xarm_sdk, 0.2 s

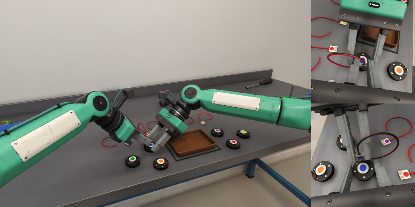R 663 40 17, -11 75 -65, 99 14 1, 43. L 660 61 42, 10 -70 -71, -99 -13 0, 15. Camera 155 193 393, 87 -29 -40, -33 -94 -2
right.set_servo_cartesian([663.0, 39.5, 16.6, 179.4, -49.6, 98.7])
right.set_gripper_position(335)
left.set_servo_cartesian([659.5, 60.8, 42.1, -179.8, -44.7, -82.4])
left.set_gripper_position(119)

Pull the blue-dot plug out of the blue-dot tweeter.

right.set_servo_cartesian([663.0, 39.3, 7.0, 179.4, -48.6, 98.6])
right.set_gripper_position(261)
left.set_servo_cartesian([659.6, 60.5, 50.2, -179.9, -45.0, -82.4])
left.set_gripper_position(2)
